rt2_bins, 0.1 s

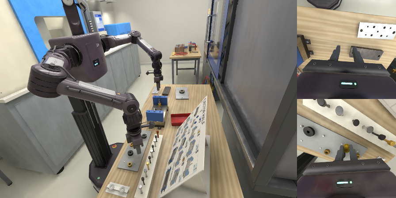R 442 -359 52, 0 0 -100, 45 -89 0, 17. L 470 301 90, 0 0 -100, 6 100 0, 40. Base. Camera 644 -829 624, -21 85 -49, 98 18 -10

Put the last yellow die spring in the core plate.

0 130 140 139 128 128 138 255 128 128 128 128 128 128 163 128 128 128
